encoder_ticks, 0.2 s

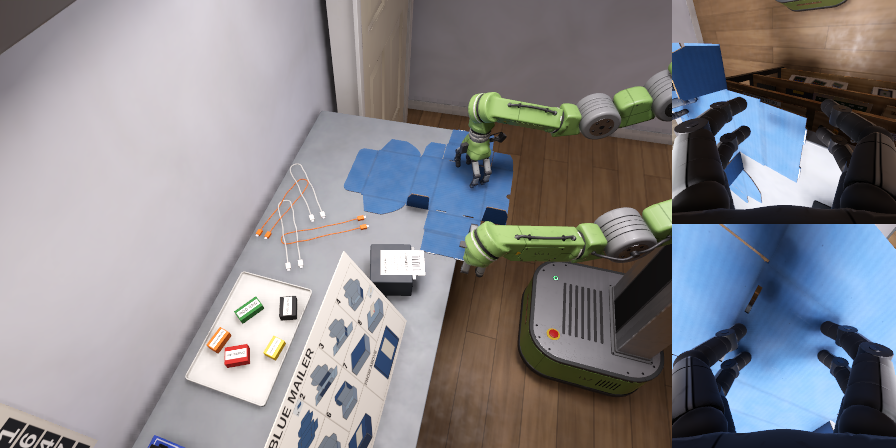R joints -16 14 43 48 48 -132 -61, 568 -59 18, 1 1 -100, -58 82 0, 80, tips 19 -48 146, 18 48 147, -18 48 147, -18 -48 147. L joints 23 -2 58 46 86 -143 -48, 514 254 33, 3 -50 -86, 0 87 -50, 80, tips 19 48 147, 18 -48 147, -18 -48 147, -18 48 147. Torso joints 685. Base. Camera 579 966 1036, 27 -55 -79, -94 -32 -9
1870,2204,2539,2594,2598,550,1349,80,19,-48,146,18,48,147,-18,48,147,-18,-48,147,2311,2029,2714,2566,3028,427,1504,80,19,48,147,18,-48,147,-18,-48,147,-18,48,147,685,0,0,2048

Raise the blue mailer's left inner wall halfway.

1869,2195,2555,2581,2589,562,1344,79,19,-48,146,18,47,147,-18,48,147,-18,-46,147,2290,2023,2662,2613,2995,467,1487,80,19,48,147,18,-48,147,-18,-48,147,-18,48,147,682,0,0,2048
